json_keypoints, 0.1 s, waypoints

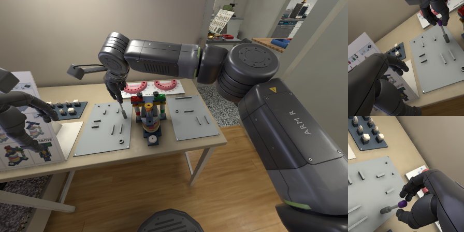R 591 123 945, 0 0 -100, 87 50 0, 22, tips 15 28 124, 23 65 125, 7 65 126, -10 40 66, -21 39 60. L 394 248 1013, 1 0 -100, -99 -17 -1, 74, tips 15 -2 124, 24 -91 126, 7 -92 125, -10 -40 66, -21 -39 59. Base. Camera 171 -16 1250, 67 -16 -72, -20 -98 4
{"right": {"points": [591.2, 122.4, 1065.3, 572.9, 112.2, 945.3, 608.9, 133.0, 945.3], "thumb": [14.6, 28.4, 124.4], "index": [23.4, 65.0, 125.2], "middle": [6.8, 65.1, 125.6], "ring": [-9.8, 39.9, 66.0], "little": [-21.1, 38.8, 59.8]}, "left": {"points": [393.2, 248.2, 1132.7, 347.3, 240.2, 1012.4, 440.4, 256.3, 1012.9], "thumb": [15.2, -2.0, 124.5], "index": [23.9, -91.3, 125.6], "middle": [6.7, -91.6, 125.4], "ring": [-9.6, -40.0, 66.1], "little": [-21.2, -39.1, 59.2]}, "base": [0.0, 0.0, 0.000]}

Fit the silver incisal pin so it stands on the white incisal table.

{"right": {"points": [590.8, 123.3, 1065.1, 576.9, 115.7, 945.1, 604.4, 131.1, 945.1], "thumb": [14.6, 33.4, 124.4], "index": [23.4, 61.0, 125.2], "middle": [6.8, 59.1, 125.6], "ring": [-9.9, 40.1, 65.4], "little": [-20.8, 38.7, 59.8]}, "left": {"points": [393.0, 247.9, 1133.3, 347.0, 239.6, 1013.0, 440.2, 256.4, 1013.5], "thumb": [15.2, -1.6, 124.5], "index": [23.9, -91.4, 125.5], "middle": [6.7, -91.8, 125.4], "ring": [-9.9, -40.1, 65.3], "little": [-21.0, -39.1, 59.2]}, "base": [-0.1, 0.4, -0.001]}
